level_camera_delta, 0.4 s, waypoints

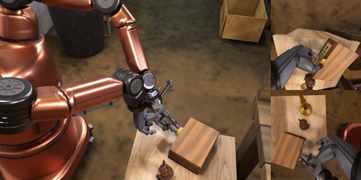R 72 683 479, 77 60 22, -51 78 -37, 25, tips 13 13 105, 13 66 105, 5 37 63, -8 34 55. L 147 774 529, 69 23 -68, 17 -97 -16, 12, tips 13 -22 104, 13 -57 105, 5 -37 56, -9 -34 50. Camera 1394, 0 73 68, 100 0 0

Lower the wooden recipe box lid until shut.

R492487507501500500499t500500500i500500500m500500500r500500500 L465478545500500500513t500509500i499491500m500500505r500500505
